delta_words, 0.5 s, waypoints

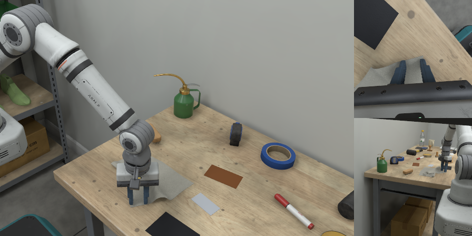R -79 764 699, -1 100 0, -99 -1 -10, 30. Camera 781, 2 57 82, 100 -4 0

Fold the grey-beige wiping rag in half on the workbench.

R down 6 tipaway 0
